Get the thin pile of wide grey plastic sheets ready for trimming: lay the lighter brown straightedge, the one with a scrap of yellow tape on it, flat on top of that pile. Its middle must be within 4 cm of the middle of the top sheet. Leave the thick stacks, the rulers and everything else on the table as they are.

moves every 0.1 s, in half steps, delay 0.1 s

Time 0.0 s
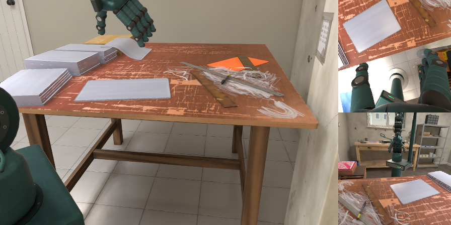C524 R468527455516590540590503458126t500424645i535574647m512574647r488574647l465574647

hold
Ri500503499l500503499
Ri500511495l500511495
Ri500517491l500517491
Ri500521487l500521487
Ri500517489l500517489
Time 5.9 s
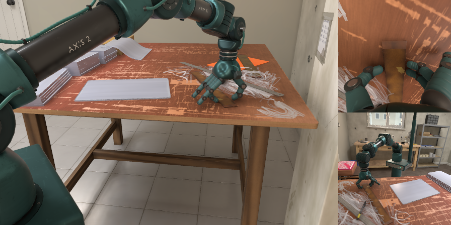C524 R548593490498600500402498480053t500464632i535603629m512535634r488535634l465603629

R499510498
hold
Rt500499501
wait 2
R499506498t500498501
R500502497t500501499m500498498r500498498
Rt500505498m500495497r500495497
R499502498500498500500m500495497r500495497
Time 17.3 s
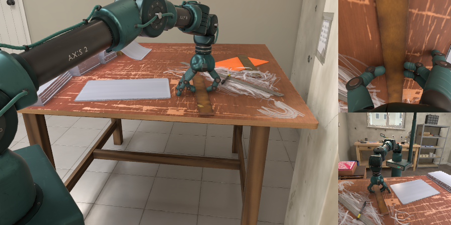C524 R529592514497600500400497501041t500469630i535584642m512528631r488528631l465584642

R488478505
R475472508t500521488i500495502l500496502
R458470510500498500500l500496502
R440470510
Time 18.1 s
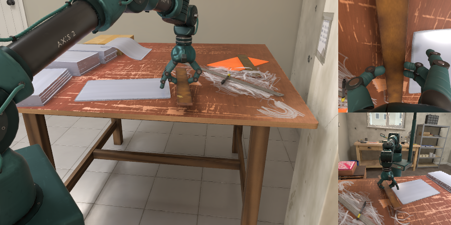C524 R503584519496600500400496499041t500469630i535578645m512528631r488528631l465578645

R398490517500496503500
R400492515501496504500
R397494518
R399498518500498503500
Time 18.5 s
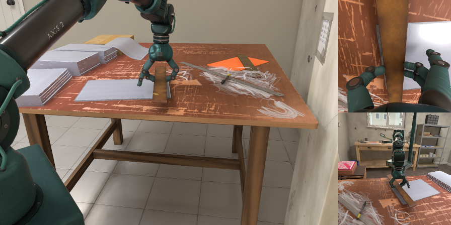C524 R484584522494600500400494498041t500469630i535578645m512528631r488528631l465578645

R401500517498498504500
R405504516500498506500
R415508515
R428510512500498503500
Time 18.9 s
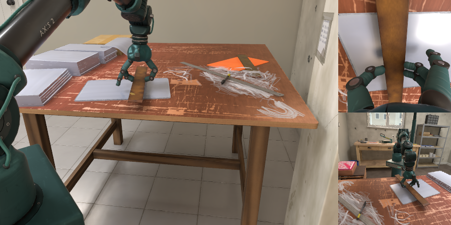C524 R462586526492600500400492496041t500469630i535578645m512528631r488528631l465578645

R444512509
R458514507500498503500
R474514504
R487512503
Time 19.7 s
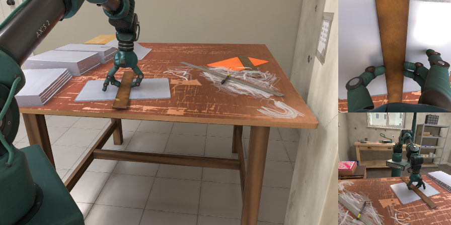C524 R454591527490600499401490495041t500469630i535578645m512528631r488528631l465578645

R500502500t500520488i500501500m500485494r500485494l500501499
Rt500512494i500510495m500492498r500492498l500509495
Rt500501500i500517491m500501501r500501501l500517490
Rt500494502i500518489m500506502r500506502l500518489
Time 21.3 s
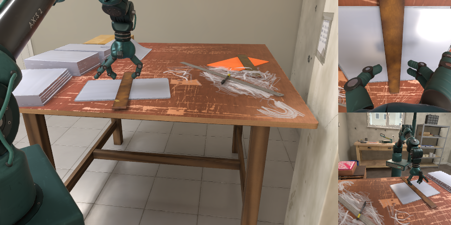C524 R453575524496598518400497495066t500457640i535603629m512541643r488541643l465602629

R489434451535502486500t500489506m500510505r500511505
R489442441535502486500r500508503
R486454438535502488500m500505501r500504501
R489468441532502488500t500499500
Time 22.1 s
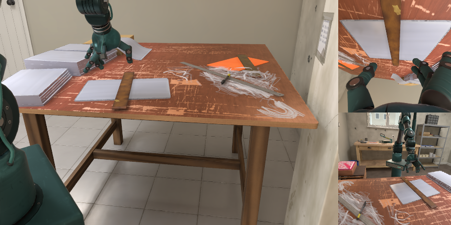C524 R450561506510584554401513499085t500447644i535602629m512551647r488550647l465602629

R499500498
hold
hold
hold
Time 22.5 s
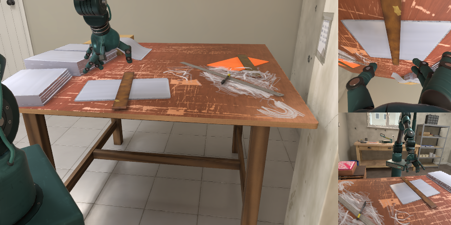C524 R450561506510584553401513499085t500447644i535602629m512551647r488550647l465602629

hold
hold
hold
hold
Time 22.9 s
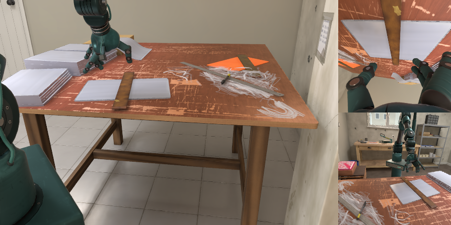C524 R450561506510584553401513499085t500447644i535602629m512551647r488550647l465602629

done
